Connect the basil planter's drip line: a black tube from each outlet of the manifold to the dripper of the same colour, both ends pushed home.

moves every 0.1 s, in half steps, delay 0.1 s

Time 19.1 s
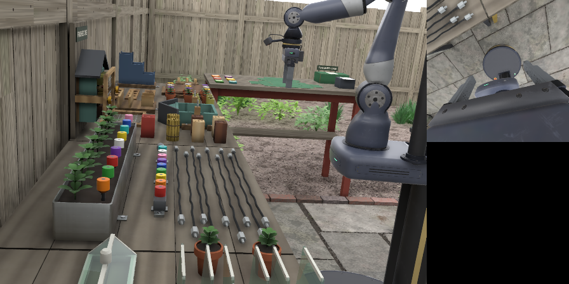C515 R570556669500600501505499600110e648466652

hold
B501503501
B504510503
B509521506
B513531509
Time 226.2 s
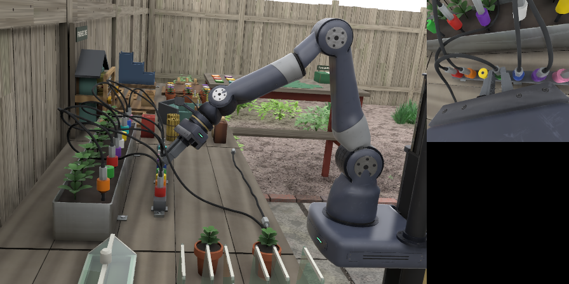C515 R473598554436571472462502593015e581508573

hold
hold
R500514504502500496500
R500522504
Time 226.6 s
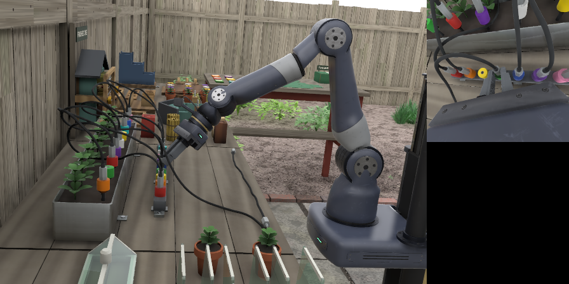C515 R473599554436572472462502593015e580508573

R500528504505502494500
R500532502505502492500
R500538502505500490500
R500544502
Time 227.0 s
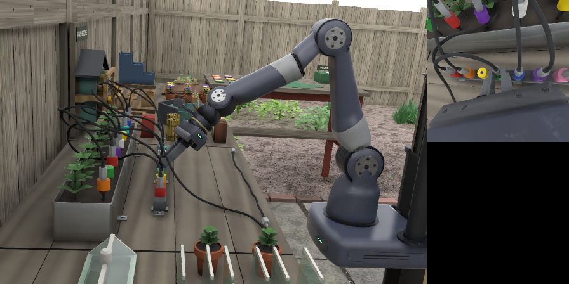C515 R473599554436572473463502593015e580508573

R500550502505500488500
R500556502
hold
hold
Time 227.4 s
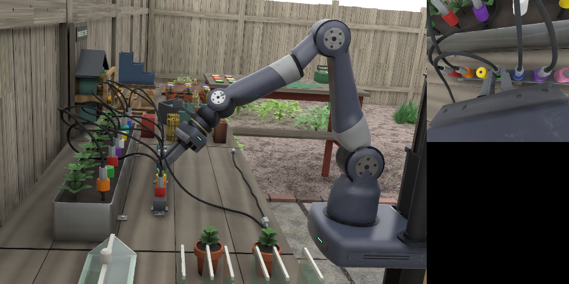C515 R473601554436573474463501593015e579509573

R500536504503500490500
R502524504501500492500
R502514504501500494500
R502504504500500498500
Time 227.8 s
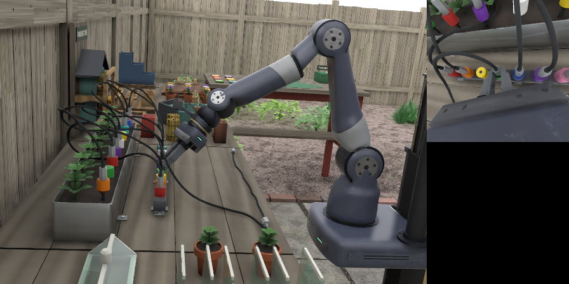C515 R473601554437573473462501593015e579509573

R502498504
R502494504500502500500
hold
hold
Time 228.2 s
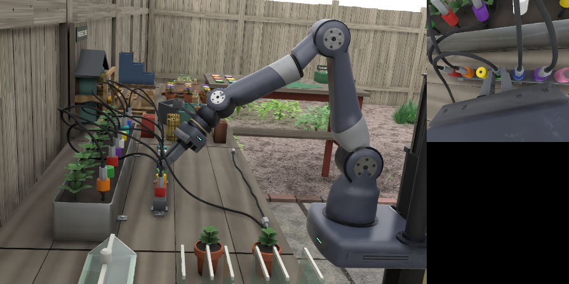C515 R473601554437573473463502593015e579508573

R500496504500500502514
R500498504
R502500504498500502500
R504502502
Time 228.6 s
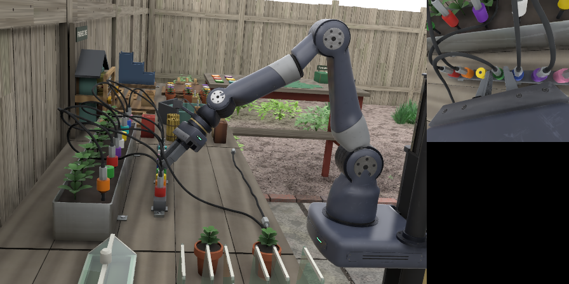C515 R473601555436572473462502593029e579508573

R506498503
R512492505
R525484510
R543476514500502500500
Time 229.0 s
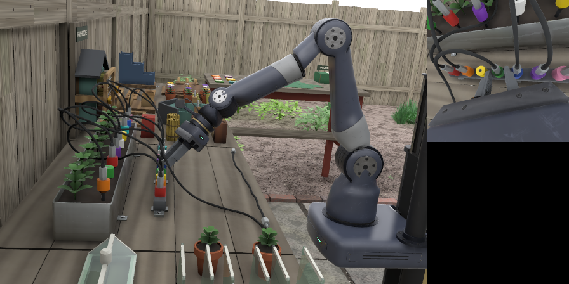C515 R475600555436572473462502593029e581508573

R559466510497508494500
R568462499489516485500
R564470478482524474500
R554478459479532468500
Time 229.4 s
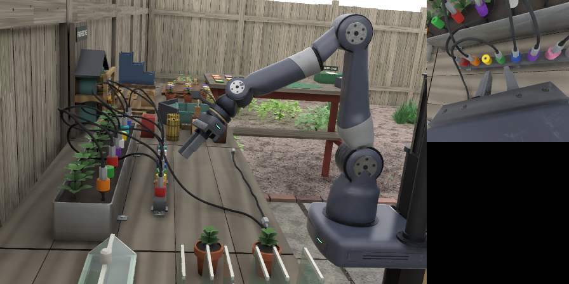C515 R489592555441576474474513596029e597503573

R547482450477536466500
R545480448475538463500
R545482448475538463500
R545482446473538465500
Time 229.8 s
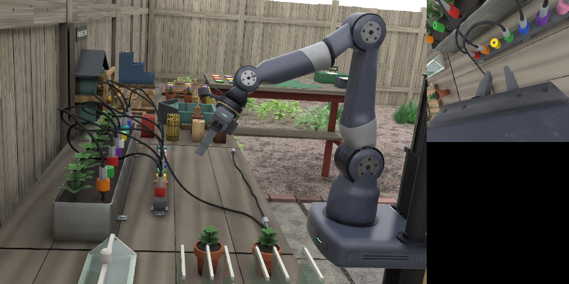C515 R499588543455585474507532594029e602503572

R545486446473536465500
R545488446473536463500
R545494446475536465500
R545498446475536465500
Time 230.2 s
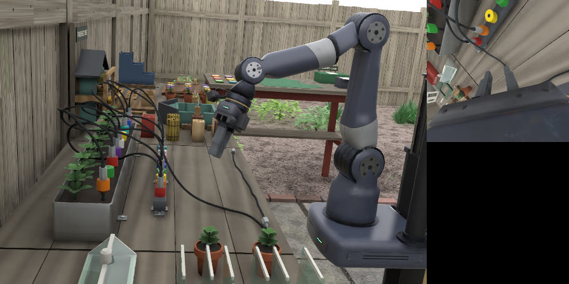C515 R508585532468589469538543582029e603502572

R545500446475536465500
R543504448475536465500
R545510446473536465500
R545514446473536465500
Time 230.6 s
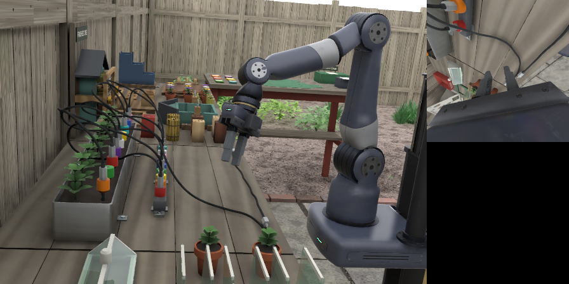C515 R519587519482589457573541555029e603502571

R543518448475536465500
R543520450475536465500
R543522450475536465500
R543522448473536465500
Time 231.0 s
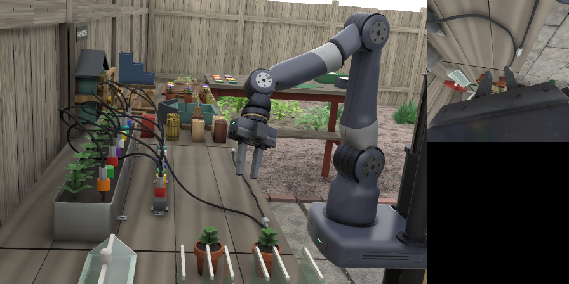C515 R527591508490584446591529529029e603503570

R541524448473534465500
R539528450475534465500
R531536451481530472500
R523544454484522480500
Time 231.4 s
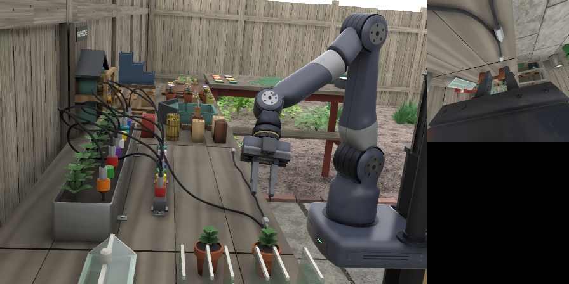C515 R537598495494574433600505497029e600503567

R513540467489512489500
R504528482496504496500
R501514494
hold
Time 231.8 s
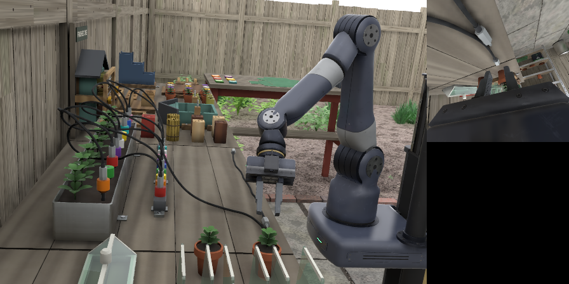C515 R538605490494571430600500491029e595504563

hold
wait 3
R498498502
hold
R500500502
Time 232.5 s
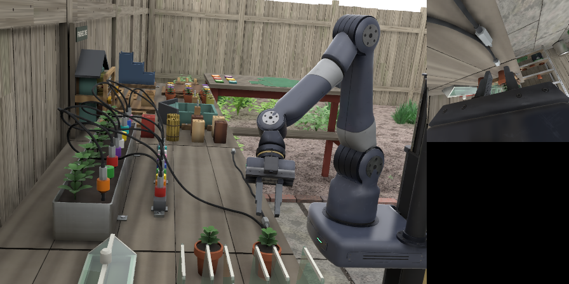C515 R538605490494571430600500491029e594504563

hold
hold
R499510488
R498520476500502500500
R495528467
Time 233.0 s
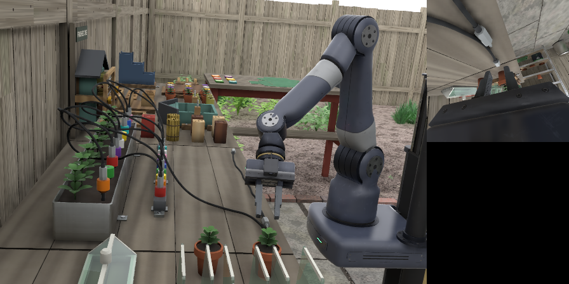C515 R538607489494571430600500491029e593505562

R496530463498502500500
R495532469
R498528480498502500500
R499520490
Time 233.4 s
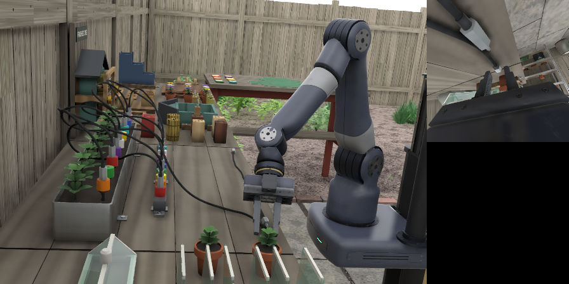C515 R537614481493571430599499490029e587508556

R500514496500502502500
R500508500
R502502502500500500500
hold
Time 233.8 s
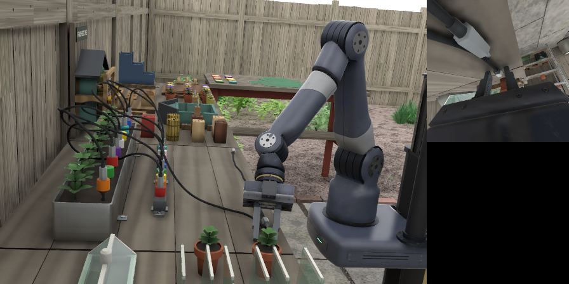C515 R537616480492570429599500489029e585509554

R502502502500500498471
hold
hold
hold
R504502500
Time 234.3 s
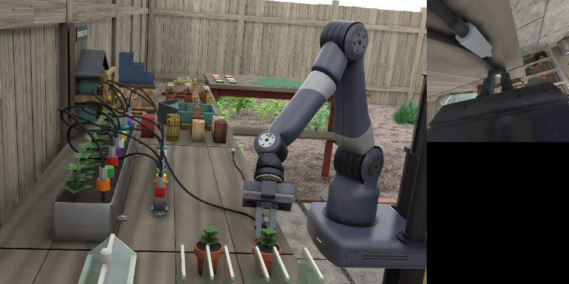C515 R536616480492570429599500488015e585509554

hold
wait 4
R505484513
R506462525502498500500
R503438534502498502500
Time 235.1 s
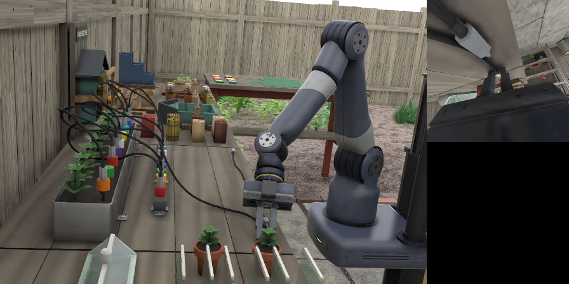C515 R537615481492571430599500489015e586508555

R500424538504496504500
R493410535511488511500
R485404531518480518500
R474406522524474522500
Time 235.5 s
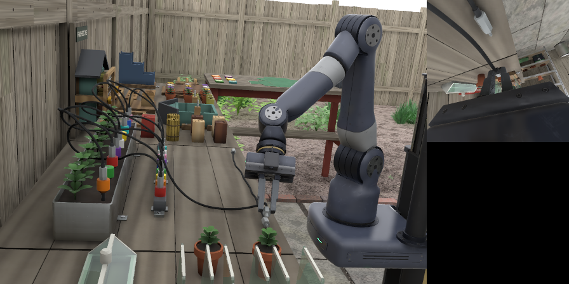C515 R536599488492573432600505493015e598504564

R466410515528470527500
R465412509531468529500
R465412509531468529500
R463414508529468529500
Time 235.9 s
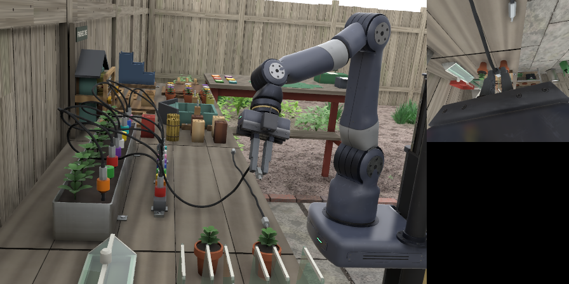C515 R529578491490584446596522518015e603503568

R461412508529468531500
R461412506529468531500
R459414508529466529500
R453424509529468529500
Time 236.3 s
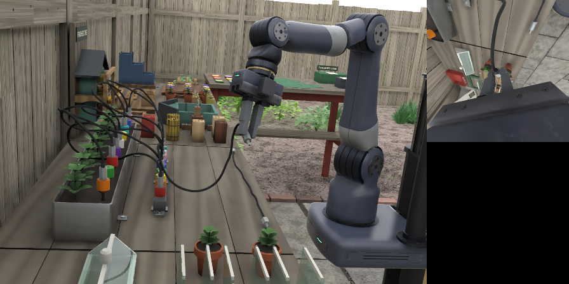C515 R520557493480592465579536550015e599504564

R447434509527468531500
R439444510529468531500
R431454511529468529500
R420470512529468529500
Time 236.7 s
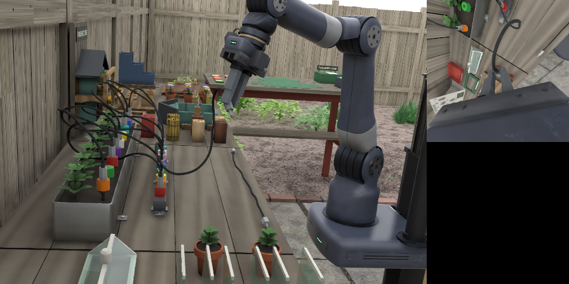C515 R507543495467592480555536575015e591506557

R410482515527468531500
R402498517527468531500
R394510518529468531500
R390518519529468531500
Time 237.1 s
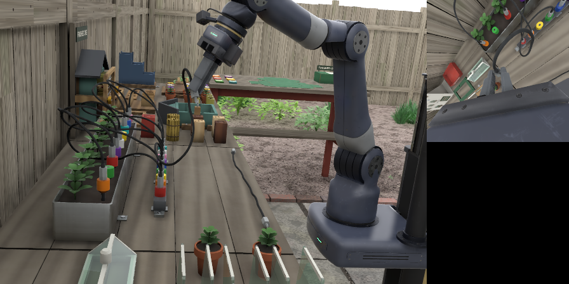C515 R490540497453587488530528591015e584509553

R388522519529468531500
R388528519527470531500
R396536514524472526500
R421554510516480520500
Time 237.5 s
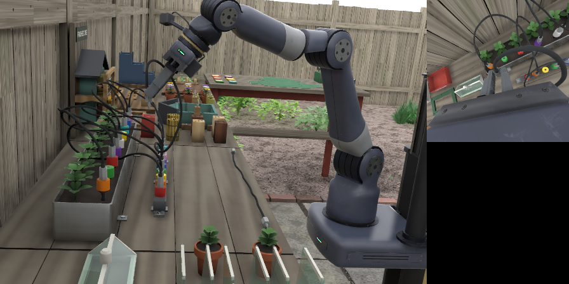C515 R465545501437577494502510599015e573515549

R447568507509488511500
R470570503503496506500
R480572500
R486570501
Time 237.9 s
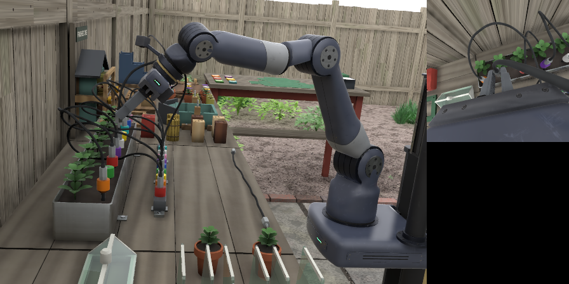C515 R451561502430571494491500600015e566519548

R486568501
R488556501
R492540501
R496520502
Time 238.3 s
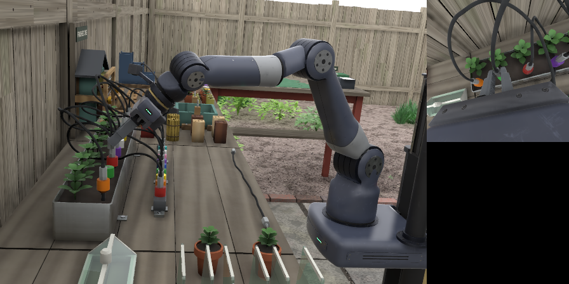C515 R448575502430571494491500600015e563522547

R500506502
hold
hold
hold
